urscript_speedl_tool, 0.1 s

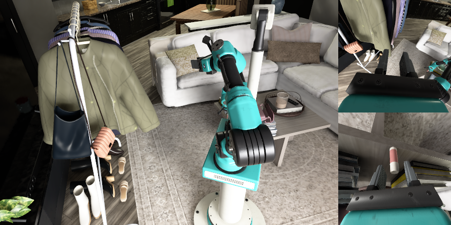R 469 1291 1825, 25 94 24, -69 0 73, 45. L 95 419 991, -65 27 71, 74 1 67, 29. Camera 1360, -4 56 82, 100 7 0

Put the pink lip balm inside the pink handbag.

speedl(in_tool([0.000, 0.000, 0.000, 0.00, 0.00, 0.00]), a=5) # right
rq_move(141) # right
speedl(in_tool([0.000, 0.000, 0.000, 0.00, 0.00, 0.00]), a=5) # left
rq_move(175) # left
